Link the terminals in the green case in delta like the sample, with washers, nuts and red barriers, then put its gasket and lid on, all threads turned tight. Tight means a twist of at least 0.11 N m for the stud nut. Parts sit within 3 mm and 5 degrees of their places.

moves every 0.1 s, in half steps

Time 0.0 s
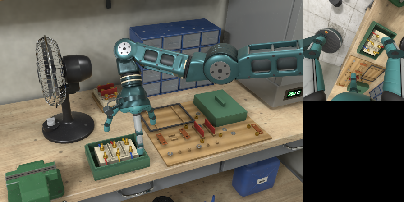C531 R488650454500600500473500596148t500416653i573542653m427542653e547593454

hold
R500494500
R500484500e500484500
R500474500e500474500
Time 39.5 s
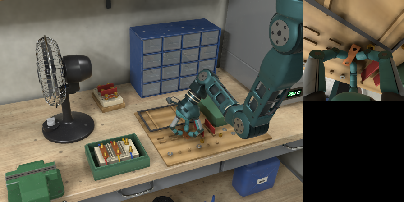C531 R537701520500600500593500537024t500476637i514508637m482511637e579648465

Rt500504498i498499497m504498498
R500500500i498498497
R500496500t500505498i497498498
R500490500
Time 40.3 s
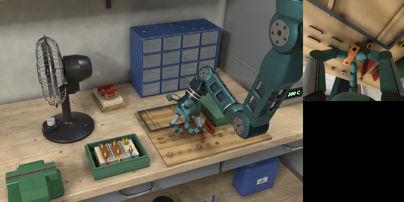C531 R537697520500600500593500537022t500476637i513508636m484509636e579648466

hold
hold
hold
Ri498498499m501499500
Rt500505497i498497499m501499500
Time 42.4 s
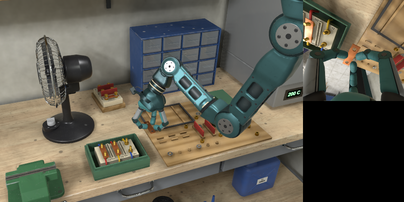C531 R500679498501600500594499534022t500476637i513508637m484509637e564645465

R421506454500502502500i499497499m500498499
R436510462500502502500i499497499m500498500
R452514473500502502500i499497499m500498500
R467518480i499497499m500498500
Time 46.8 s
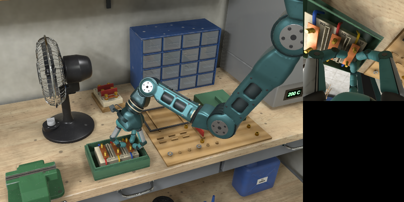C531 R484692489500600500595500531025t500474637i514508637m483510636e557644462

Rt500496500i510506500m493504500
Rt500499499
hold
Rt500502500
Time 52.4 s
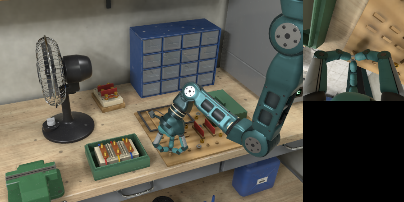C531 R520697488500600500593500536014t500484636i512507636m486508636e583651449

hold
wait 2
R498486500500496500500
R496470499500494500500
R484442499500488500500
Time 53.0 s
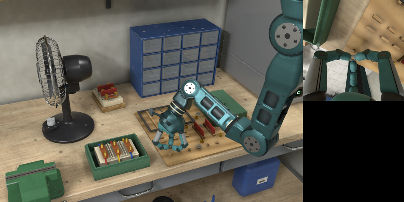C531 R520693488500600500592500538014t500484636i512507636m486508636e582651450

R468424498500484500500
R436428497500480500500m503497498
R407450496500478500500t500501500
R385474494498478500500m503497497
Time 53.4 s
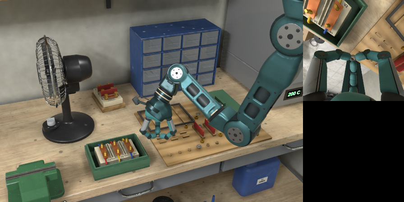C531 R505680487500600500586500552014t500484636i512507636m486508636e571649458

R379492495498478500500m503497497
R377498493500478500500t500502499m504497497
R379500493500478502500i496497497m504497497
R383500494500478502500t500503498i496497497m504497497
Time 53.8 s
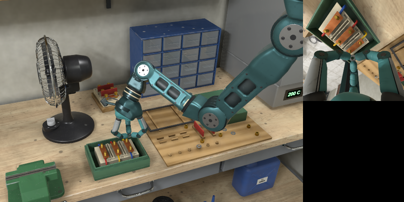C531 R480679486501600500577500564014t500484637i512507636m486508635e551640466

R391502495500480502500i496497497m504497497
R407506496502482502500i496497497m504497497
R423512497502486502500i496497497m504496497
R445518498500488502500i496497497m504496497
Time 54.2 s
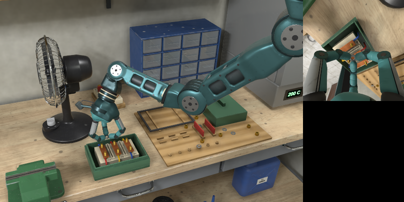C531 R462681485501600500568499573014t500484636i512507636m486508635e535628470

R464522500500492502500i496497497m504496498
R482524501500494502500i496497497m504496498
R492520501i497497497m503497498
R498516500t500502499i498498498m502497498
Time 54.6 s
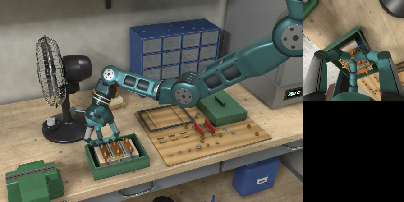C531 R458685485500600500566500575014t500484637i512507636m486508636e529623471

R500510500i498498498m502497498
Ri498498498m502497498
Ri498498498m502497498
Ri498498498m502497498
Ri498498498m502497498
Rt500502498i498498498m502497498
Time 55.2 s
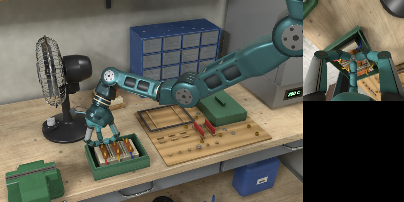C531 R458686485500600500566500575014t500484637i512507636m486508636e529623471

Ri498498498m502497498
Ri498498498m502497498
Ri498498498m502497498
Ri498498499m502497498
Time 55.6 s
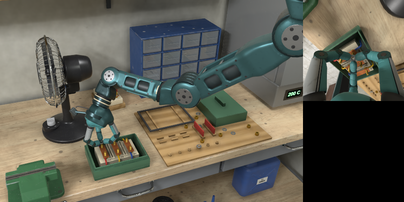C531 R458686485500600500566500575014t500484636i512507636m486508636e529623471

Ri498498499m502497498
Ri498498499m502497499
R500504500i498498498m502497498
R500506500i498497498m502497498
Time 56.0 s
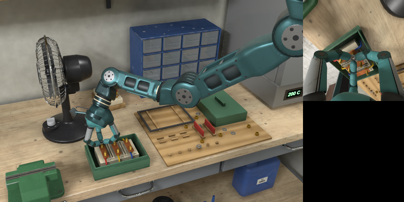C531 R458687485500600500566500575014t500484636i512507636m486508636e529623471

R500508500i498497498m502497498
R500508500i498497498m502497498
R500510500i499497498m502497498
R500508500i499497498m502497498
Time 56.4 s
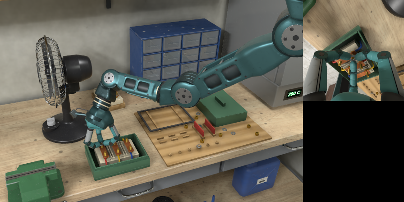C531 R458688485500600500566500575014t500484636i512507636m486508635e529623471

R500506500t500503499i499497499m502497499
Ri498497499m502497499
Rt500503498i497497498m503496498
Rt500504498i497496498m503496498
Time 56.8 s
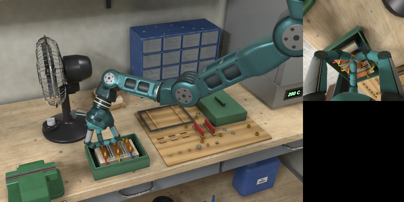C531 R458688485500600500566500575014t500484636i512507636m486508635e529622471

R500504500i497496498m503496498
R500498500i497496498m503496498
R500492500t500503498i497496498m503496498
R500486500i498497498m502496498
